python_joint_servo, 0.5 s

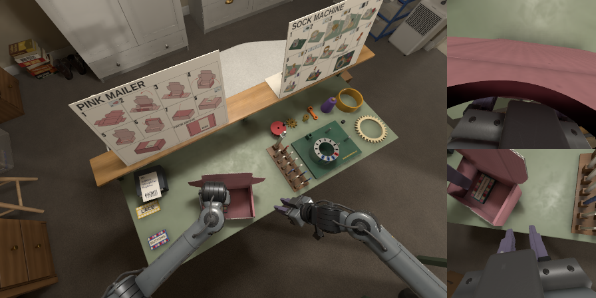R joints -17 52 -23 114 -40 -26 46, 311 -222 136, 28 43 -86, 70 -70 -13, 30. L joints -1 3 -47 94 43 -91 3, 328 28 104, 1 0 -100, 0 -100 0, 76. Torso joints 716. Base. Head 0 68. Camera 217 0 944, 37 0 -93, 0 -100 0
right.servo_j([-0.300, 0.905, -0.393, 1.994, -0.705, -0.452, 0.801])
right.gripper.move(0.030)
left.servo_j([-0.024, 0.045, -0.812, 1.635, 0.751, -1.586, 0.058])
left.gripper.move(0.076)
torso.move(0.716)
base.move(0.000, 0.000, 0.000)
head.move(0.000, 1.187)

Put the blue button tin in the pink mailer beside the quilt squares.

right.servo_j([-0.299, 0.903, -0.394, 1.992, -0.705, -0.453, 0.799])
left.servo_j([-0.339, 0.204, -0.558, 1.944, 0.515, -1.548, -0.407])
head.move(0.002, 1.187)
